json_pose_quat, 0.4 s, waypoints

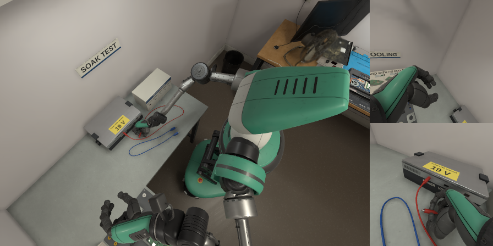R 567 106 6, 2 45 -89, 100 -4 0, 0, tips 16 35 106, 21 55 108, 7 45 63, -10 41 57, -22 41 52. L 343 424 562, 74 -33 -59, -43 -90 -4, 18, tips 15 -30 125, 23 -64 125, 6 -64 125, -10 -40 66, -21 -39 60. Base. Camera 196 362 1059, 12 -39 -91, -92 -38 4
{"right": {"position": [0.567, 0.106, 0.006], "rotation": [0.157, -0.702, -0.674, -0.167], "gripper": 0.000, "thumb": [0.016, 0.035, 0.106], "index": [0.021, 0.055, 0.108], "middle": [0.007, 0.045, 0.063], "ring": [-0.010, 0.041, 0.057], "little": [-0.022, 0.041, 0.052]}, "left": {"position": [0.343, 0.424, 0.562], "rotation": [0.083, 0.867, -0.206, 0.446], "gripper": 0.018, "thumb": [0.015, -0.030, 0.125], "index": [0.023, -0.064, 0.125], "middle": [0.006, -0.064, 0.125], "ring": [-0.010, -0.040, 0.066], "little": [-0.021, -0.039, 0.060]}, "base": [0.000, 0.000, 0.000]}

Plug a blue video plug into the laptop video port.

{"right": {"position": [0.548, 0.057, 0.030], "rotation": [0.190, -0.778, -0.581, -0.147], "thumb": [0.018, 0.041, 0.103], "index": [0.020, 0.048, 0.104], "middle": [0.007, 0.045, 0.062], "ring": [-0.010, 0.043, 0.056], "little": [-0.021, 0.042, 0.051]}, "left": {"position": [0.406, 0.366, 0.496], "rotation": [0.108, 0.823, -0.375, 0.413], "gripper": 0.019, "index": [0.024, -0.064, 0.125]}}
